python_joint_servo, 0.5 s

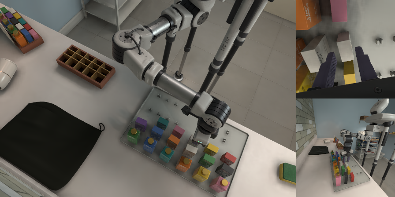R joints 11 97 -89 108 -83 89 -11, 585 330 83, 0 -1 -100, -95 -31 0, 33. Torso joints 632. Base. Camera 940 339 901, -37 -28 -89, -67 74 5
arm.servo_j([0.184, 1.697, -1.550, 1.884, -1.441, 1.557, -0.191])
arm.gripper.move(0.033)
torso.move(0.632)
base.move(0.000, 0.000, 0.000)

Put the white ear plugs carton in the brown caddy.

arm.servo_j([0.184, 1.680, -1.560, 1.888, -1.462, 1.550, -0.186])
